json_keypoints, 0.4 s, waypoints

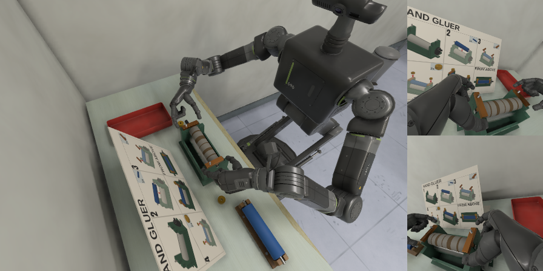R 560 -102 130, 0 82 -57, 100 0 0, 53, tips 15 0 125, 15 93 125, 7 44 74, -10 40 66, -22 39 59. L 560 109 130, 0 -82 -57, -100 0 1, 53, tips 15 0 124, 15 -93 125, 6 -43 74, -10 -40 66, -22 -39 60. Base. Camera 740 320 681, -30 -49 -82, -87 48 2
{"right": {"points": [560.0, -200.7, 199.0, 523.2, -102.4, 130.3, 596.3, -102.4, 129.9], "thumb": [14.9, 0.3, 124.5], "index": [14.9, 93.2, 125.1], "middle": [6.5, 43.6, 74.5], "ring": [-9.7, 40.2, 66.1], "little": [-21.7, 39.1, 59.5]}, "left": {"points": [560.1, 206.9, 199.1, 523.2, 108.5, 130.6, 596.1, 108.6, 130.0], "thumb": [14.8, -0.2, 124.2], "index": [15.3, -93.2, 125.5], "middle": [6.5, -43.2, 73.7], "ring": [-9.7, -40.1, 65.8], "little": [-21.6, -38.8, 59.5]}, "base": [0.0, 0.0, 0.000]}

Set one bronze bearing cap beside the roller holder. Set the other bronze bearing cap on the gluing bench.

{"right": {"points": [559.8, -195.3, 194.0, 527.9, -97.2, 125.0, 591.5, -97.3, 124.8], "thumb": [15.0, 6.0, 124.5], "index": [15.0, 83.6, 125.1], "middle": [6.5, 43.7, 73.7], "ring": [-9.8, 40.2, 65.4], "little": [-21.5, 39.5, 58.9]}, "left": {"points": [559.8, 201.1, 194.1, 528.4, 102.9, 125.3, 590.6, 103.0, 124.8], "thumb": [14.9, -8.4, 124.2], "index": [15.3, -85.4, 125.5], "middle": [5.7, -43.0, 74.1], "little": [-21.3, -38.9, 59.1]}, "base": [0.2, -0.3, -0.001]}
